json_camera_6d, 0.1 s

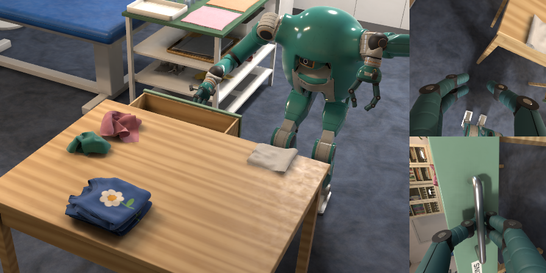R -48 -121 2504, -43 71 -55, 13 65 74, 0, tips 0 -2 143, 12 3 144, -12 3 145. L 582 -117 2136, -21 96 18, -97 -22 4, 30, tips 0 24 145, 12 -23 147, -12 -23 147. Base. Camera 1978, 2 -84 -55
{"right": {"position": [-0.048, -0.121, 2.504], "rotation": [-0.893, -0.248, 0.375, 0.131, 0.655, 0.745], "gripper": 0.000, "thumb": [0.000, -0.002, 0.143], "index": [0.012, 0.003, 0.144], "middle": [-0.012, 0.003, 0.145]}, "left": {"position": [0.582, -0.117, 2.136], "rotation": [-0.076, 0.172, -0.982, -0.974, -0.221, 0.037], "gripper": 0.030, "thumb": [0.000, 0.024, 0.145], "index": [0.012, -0.023, 0.147], "middle": [-0.012, -0.023, 0.147]}, "base": [0.000, 0.000, 0.000]}

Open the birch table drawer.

{"right": {"position": [-0.045, -0.126, 2.511], "rotation": [-0.892, -0.249, 0.376, 0.132, 0.654, 0.745], "gripper": 0.000, "thumb": [0.000, 0.014, 0.133], "index": [0.012, -0.010, 0.138], "middle": [-0.012, -0.010, 0.138]}, "left": {"position": [0.582, -0.117, 2.136], "rotation": [-0.076, 0.172, -0.982, -0.975, -0.221, 0.037], "gripper": 0.030, "thumb": [0.000, 0.025, 0.145], "index": [0.012, -0.023, 0.147], "middle": [-0.012, -0.023, 0.147]}, "base": [0.000, 0.000, 0.000]}
